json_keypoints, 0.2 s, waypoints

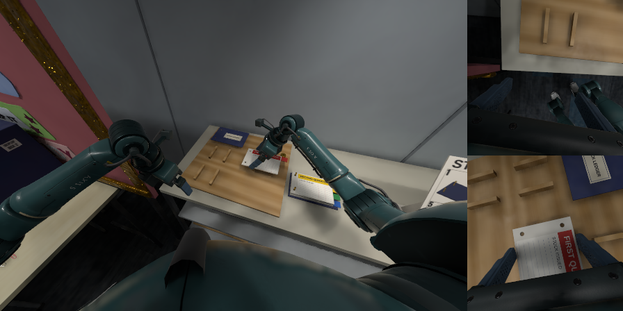R 540 -207 56, 26 40 -88, 84 -54 -1, 104. L 423 105 123, 16 -13 -98, -65 -76 0, 110. Base. Camera 109 -17 520, 70 -15 -70, -21 -98 0
{"right": {"points": [509.6, -255.3, 161.2, 488.1, -173.1, 56.1, 592.4, -240.6, 55.5]}, "left": {"points": [403.6, 120.8, 239.9, 380.6, 55.5, 122.3, 465.0, 154.4, 122.8]}, "base": [0.0, 0.0, 0.000]}

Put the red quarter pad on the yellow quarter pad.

{"right": {"points": [489.3, -277.7, 183.0, 471.5, -198.0, 77.9, 568.1, -260.4, 77.1]}, "left": {"points": [403.5, 120.8, 240.0, 380.5, 55.6, 122.4, 464.9, 154.4, 122.9]}, "base": [-0.1, 0.1, 0.000]}
